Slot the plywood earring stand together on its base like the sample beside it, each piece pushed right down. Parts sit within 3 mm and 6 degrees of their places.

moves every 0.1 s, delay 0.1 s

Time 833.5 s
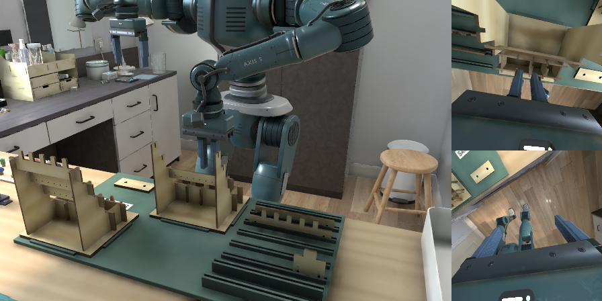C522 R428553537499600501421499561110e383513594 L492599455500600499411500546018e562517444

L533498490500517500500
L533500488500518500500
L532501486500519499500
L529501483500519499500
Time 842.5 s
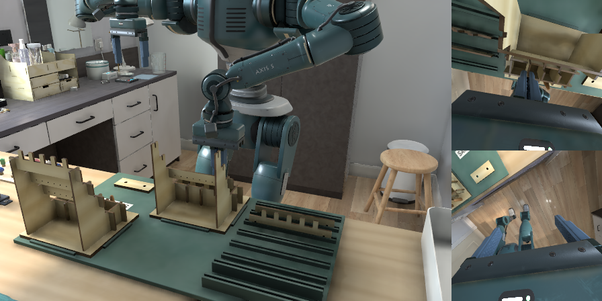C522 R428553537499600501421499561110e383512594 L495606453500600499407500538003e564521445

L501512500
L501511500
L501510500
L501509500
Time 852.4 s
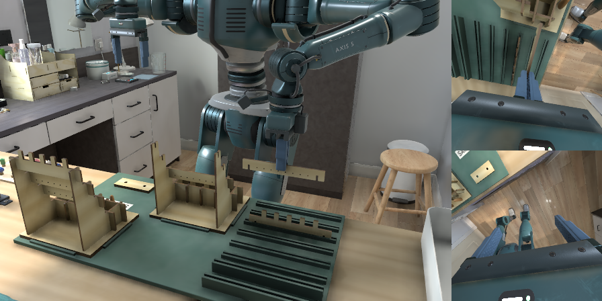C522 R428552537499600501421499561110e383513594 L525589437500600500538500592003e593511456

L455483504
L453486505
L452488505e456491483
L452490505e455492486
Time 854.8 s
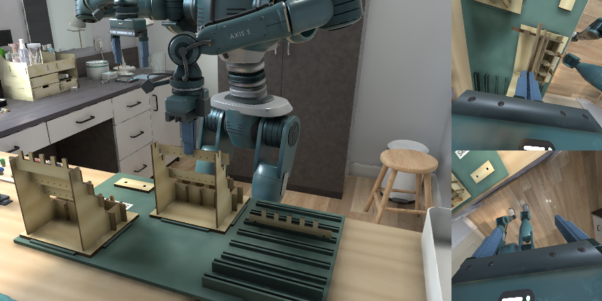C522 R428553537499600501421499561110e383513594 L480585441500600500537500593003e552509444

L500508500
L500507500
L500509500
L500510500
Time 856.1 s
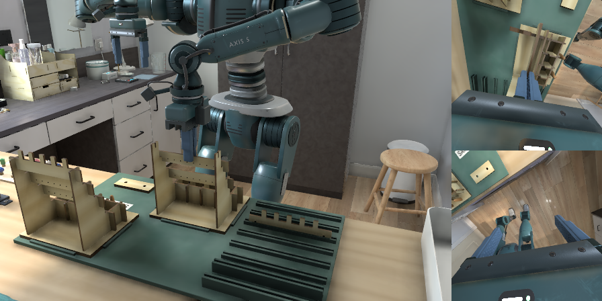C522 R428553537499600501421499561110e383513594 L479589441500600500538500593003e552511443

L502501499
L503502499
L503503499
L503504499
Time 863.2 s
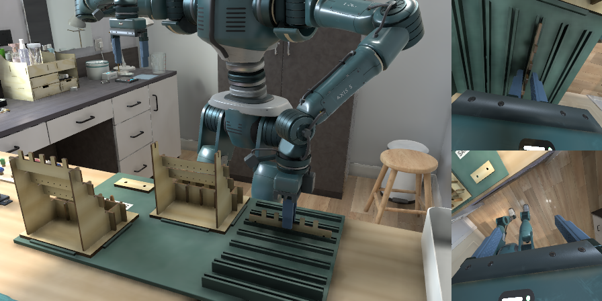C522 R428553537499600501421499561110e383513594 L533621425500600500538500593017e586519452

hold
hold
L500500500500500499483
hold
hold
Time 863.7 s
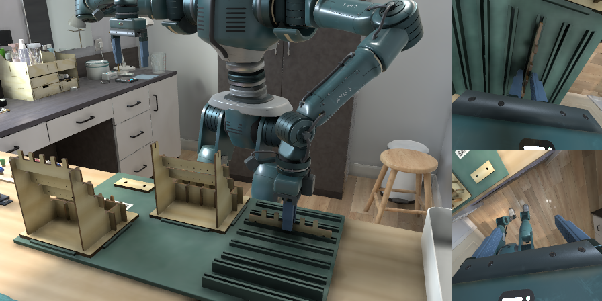C522 R428553537499600501421499561110e383513594 L533621425501600500538500593009e586519452

hold
hold
hold
L500492500
L500482500
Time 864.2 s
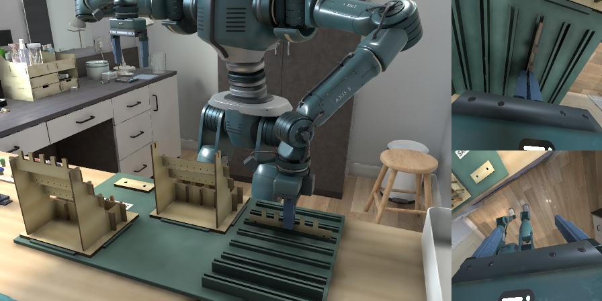C522 R428553537499600501421499561110e383513594 L533621425501600500538500592004e586519452

L500473500
L500467501
L500463501
L499461500
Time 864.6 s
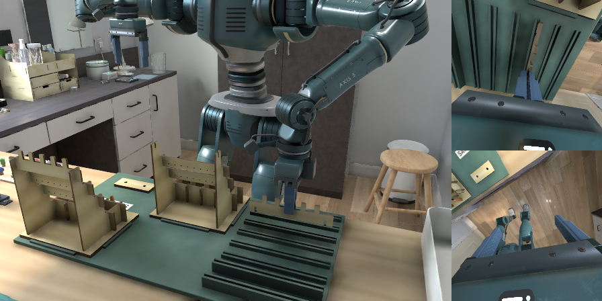C522 R428553537499600501421499561110e383513594 L533608425501600500538500593004e592515455

L496461501
L493461502500500500500
L488461502
L482462503e494489497
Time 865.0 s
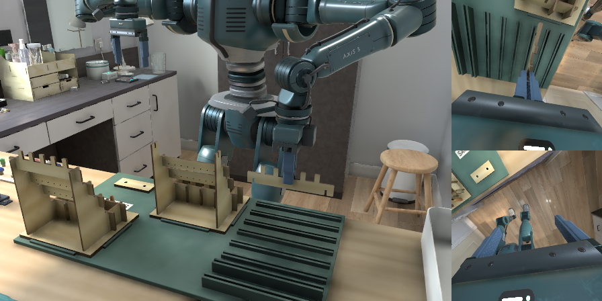C522 R428553537499600501421499561110e383513594 L530590426500600500538500593004e595512457

L475465505e487487492
L469468506
L464473507
L459478507
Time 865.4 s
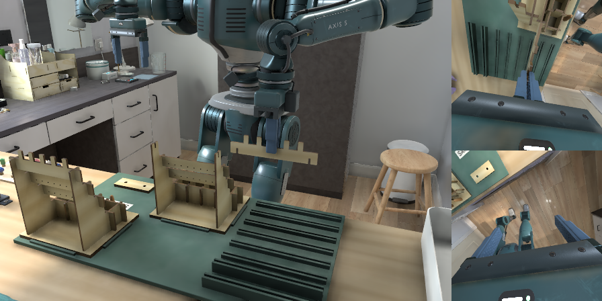C522 R428553537499600501421499561110e383513594 L518575428501600500538500593004e587507452

L454483508
L452486508e459489486
L452488509e456490488
L452489509e457492491
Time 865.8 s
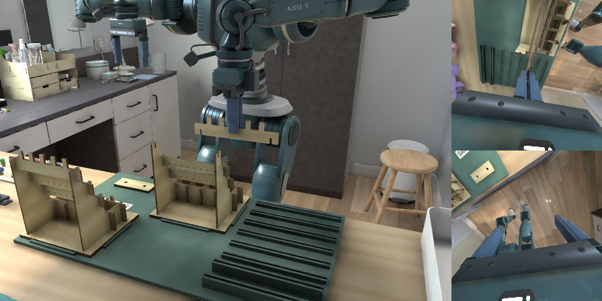C522 R428553537499600501421499561110e383513594 L498568432501600500538500593004e569502446

L457492508e459494494
L464497506e466496497
L474507504
L484517503
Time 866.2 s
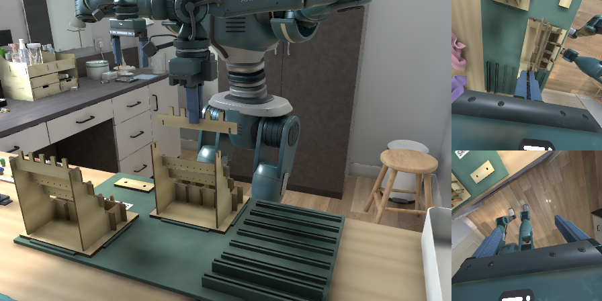C522 R428553537499600501421499561110e383513594 L480565435501600499538500593004e553501444

L493519501
L498516500
L501509500
L501503500
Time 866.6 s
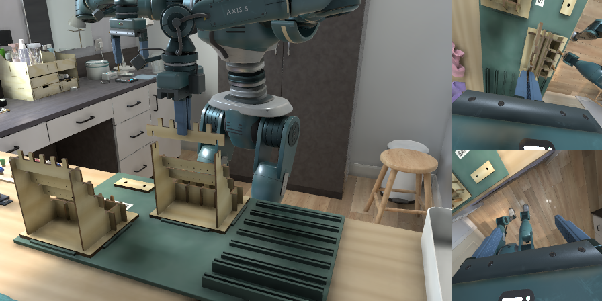C522 R428553537499600501421499561110e383513594 L478573436501600500538500593004e551504444

hold
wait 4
L500501500
L499502499
L499503499501500500500
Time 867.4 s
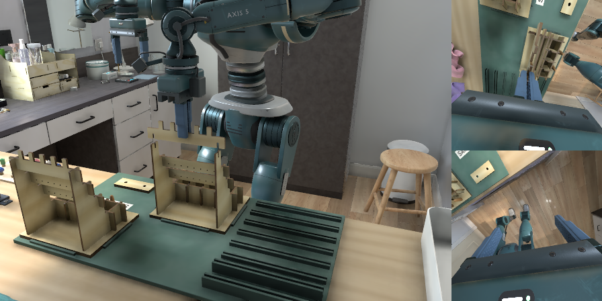C522 R428553537499600501421499561110e383513594 L478573436500600499538500593004e551504444

L499503500
L500505500
L500506499
L500507499
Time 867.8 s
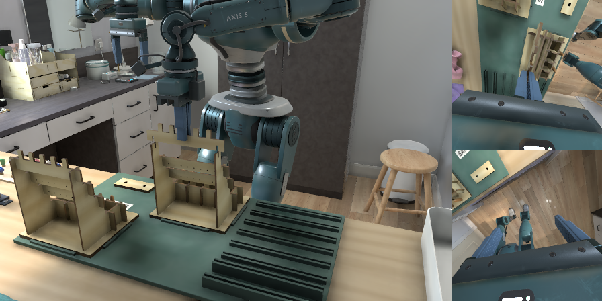C522 R428553537499600501421499561110e383513594 L477575435500600500538499593004e551505444

L500508500
L501510500
L501511500
L500512500
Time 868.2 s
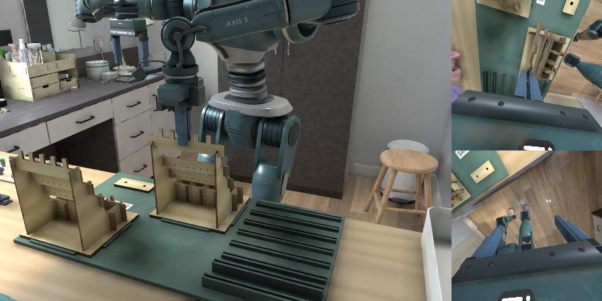C522 R428553537499600501421499561110e383513594 L477578435500600500538500593004e551507444

L500511500
L501510499
hold
hold
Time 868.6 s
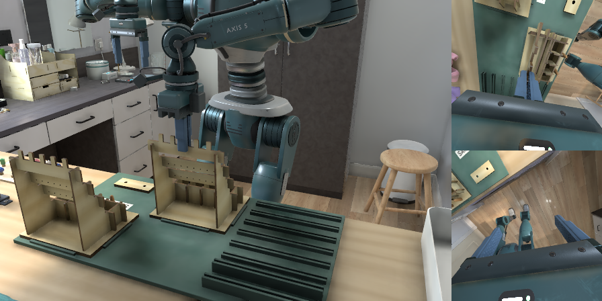C522 R428553537499600501421499561110e383513594 L477581435500600500538500593004e550508444

hold
L501504500
L501505500
L501506500
L502507500
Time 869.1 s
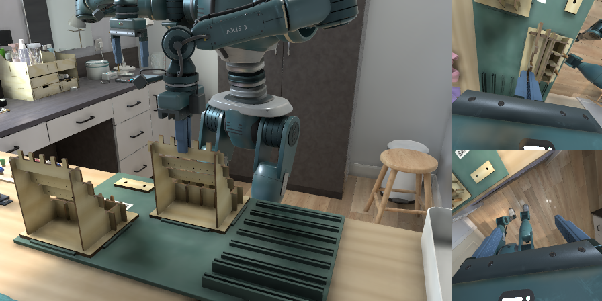C522 R428553537499600501421499561110e383513594 L477581435500600500538500593004e550508444

hold
hold
L501503500e499498500
L501500500501500500514
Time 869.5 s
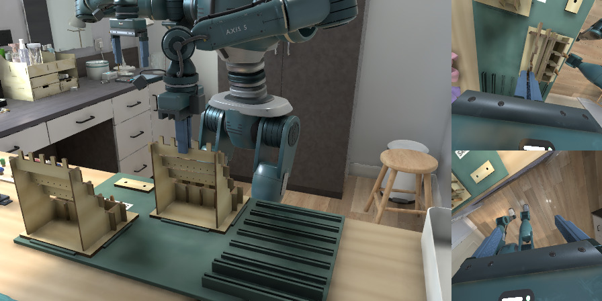C522 R428553537499600501421499561110e383513594 L477582435501600500538500593004e550508444

L501499500
hold
hold
hold
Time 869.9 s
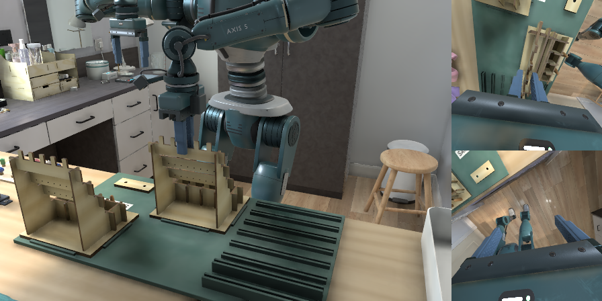C522 R428553537499600501421499561110e383513594 L478581435501600500538499593018e550507444

hold
L500492500
L500482500
L500470500
L501463502
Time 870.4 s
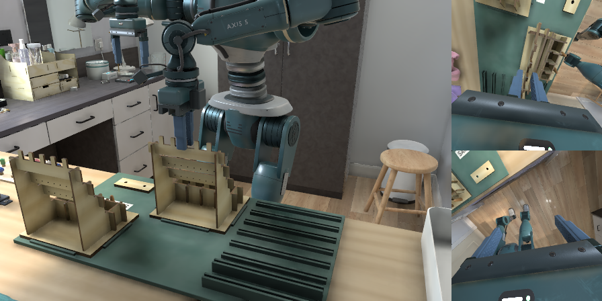C522 R428553537499600501421499561110e383513594 L478576435501600500538500593018e551504444

L504463510e508481503
L507468519
L512474530
L516480539
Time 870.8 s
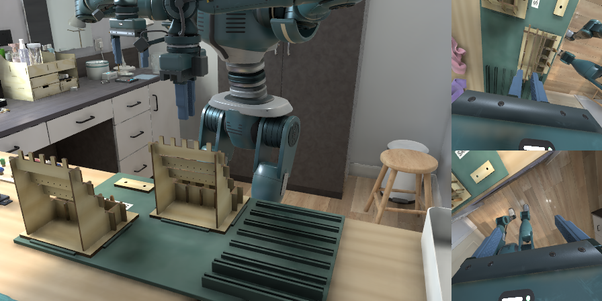C522 R428553537499600501421499561110e383513594 L480561441500600500538500593018e556497445

L516484539
L514487534
L510491525e506491503
L506495516e503493502
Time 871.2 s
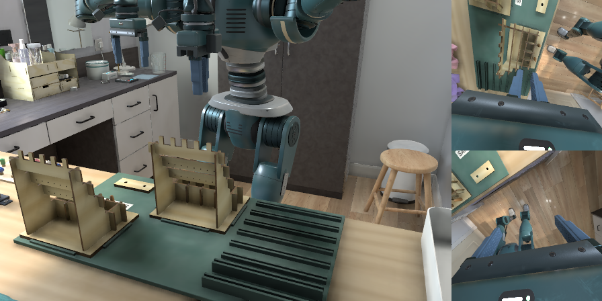C522 R428553537499600501421499561110e383513594 L487554457500600500538500593018e561494446

L503497508
hold
hold
hold
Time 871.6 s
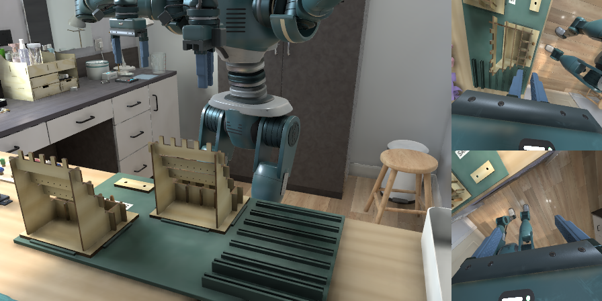C522 R428553537499600501421499561110e383513594 L488552460500600500538499593018e562493447

hold
hold
hold
hold
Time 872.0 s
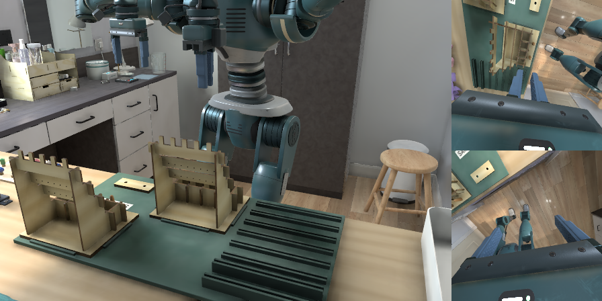C522 R428553537499600501421499561110e383513594 L488552460501600501538499593018e562493447

hold
hold
hold
hold
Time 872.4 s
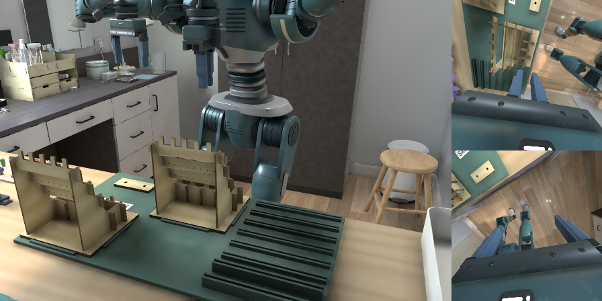C522 R428553537499600501421499561110e383513594 L488552460501600501538499593018e562493447

done
